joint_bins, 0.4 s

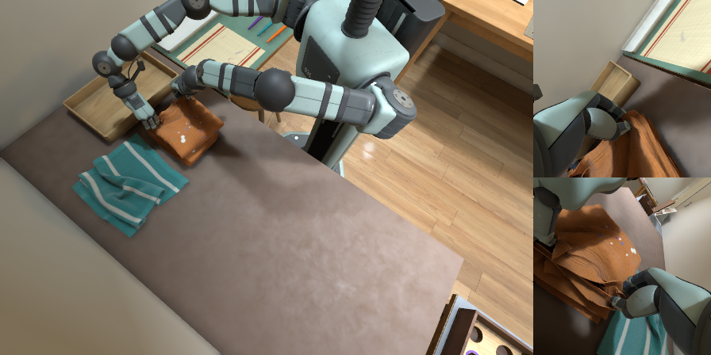R joints 104 19 31 44 7 -75 -117, 604 -203 862, 3 -3 -100, -25 97 -4, 0, tips 16 37 102, 18 51 105, 3 48 105, -11 44 102. L joints 111 -22 54 68 20 -11 -50, 463 -250 857, 1 -3 -100, -37 93 -3, 0, tips 11 -36 103, 15 -49 106, 3 -45 105, -11 -40 102. Torso joints 663. Base. Camera 556 383 1616, -23 -29 -93, -87 49 7

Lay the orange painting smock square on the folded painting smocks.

126 128 128 126 127 128 128 2 128 128 128 128 128 128 128 128 128 128 128 128 127 127 127 126 127 128 128 0 128 128 128 128 128 128 128 128 128 128 128 128 128 128 128 128
